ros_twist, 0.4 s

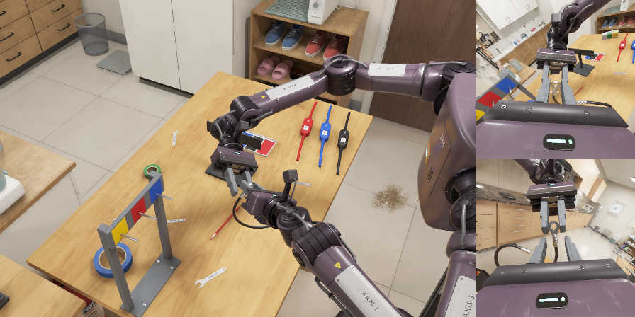R 561 107 351, -43 89 -13, 77 44 46, 36. L 540 113 379, 61 -72 -34, -77 -44 -46, 21. Base. Camera 400 831 1170, 17 -70 -69, -97 -23 0

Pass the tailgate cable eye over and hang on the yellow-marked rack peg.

right_twist: {linear: {x: 0.035, y: -0.071, z: 0.011}, angular: {x: 0.00, y: 0.00, z: 0.00}}
right_gripper: {position: 0.036}
left_twist: {linear: {x: 0.030, y: 0.046, z: -0.005}, angular: {x: 0.06, y: 0.02, z: 0.17}}
left_gripper: {position: 0.000}
cmd_vel: {linear: {x: 0.000, y: 0.000}, angular: {z: 0.000}}
